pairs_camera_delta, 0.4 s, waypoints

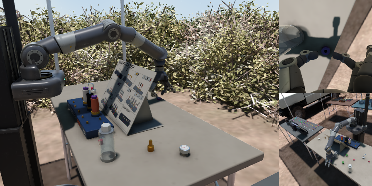R 135 17 1513, 2 95 31, 76 -21 62, 40, tips 0 -33 158, 30 124 157, 0 31 160, -30 123 159. Base. Camera 518, -2 -95 -31

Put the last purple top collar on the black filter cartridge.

position x=+2 y=+27 z=+9 grip=+1 thumb thumb_x=+0 thumb_y=+0 thumb_z=+0 index index_x=+0 index_y=+0 index_z=+0 middle middle_x=+0 middle_y=+0 middle_z=+0 ring ring_x=+0 ring_y=+3 ring_z=-3 | base forward=+0 left=+0 turn_left=+0.0
